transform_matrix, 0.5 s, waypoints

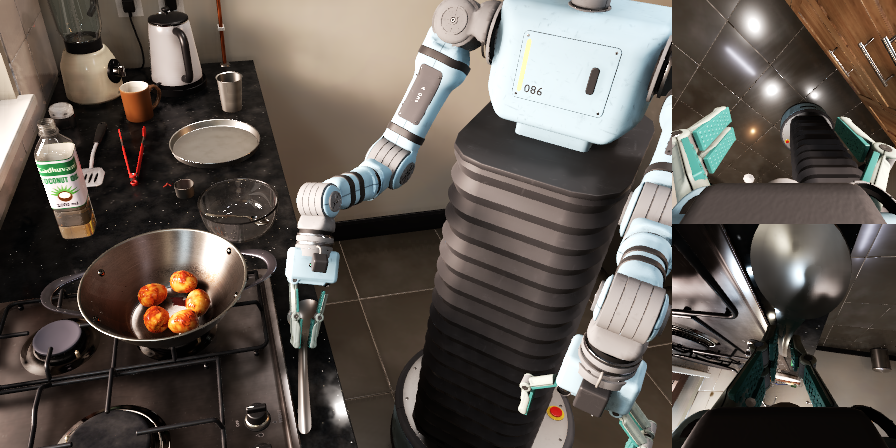R 558 -216 43, 60 27 -75, -60 78 -19, 15. L 552 211 117, 0 0 -100, 0 -100 0, 120. Camera 1098 182 793, -67 -42 -61, -54 84 1
right matrix: -0.534 -0.595 0.601 0.558 -0.562 0.780 0.274 -0.216 -0.632 -0.191 -0.751 0.043; gripper: 0.015
left matrix: 1.000 0.000 0.000 0.552 0.000 -1.000 0.000 0.211 0.000 0.000 -1.000 0.117; gripper: 0.120

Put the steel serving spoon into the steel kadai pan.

right matrix: -0.557 -0.494 0.667 0.591 -0.489 0.845 0.218 -0.205 -0.671 -0.205 -0.712 0.121; gripper: 0.000
left matrix: 1.000 0.000 0.000 0.552 0.000 -1.000 0.001 0.211 0.000 -0.001 -1.000 0.117
